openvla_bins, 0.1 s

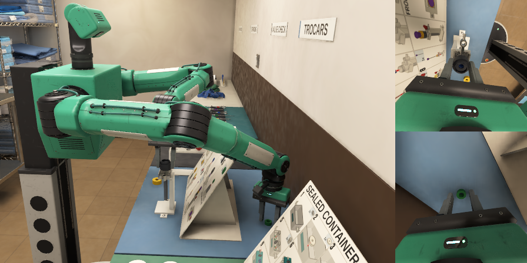R 239 295 1066, -2 95 31, -85 -18 49, 39. L -111 113 1096, -4 95 31, -100 -6 7, 38. Base. Camera 623, 2 -95 -31

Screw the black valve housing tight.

128 128 128 128 128 128 91 128 128 128 127 128 128 66 128 128 128
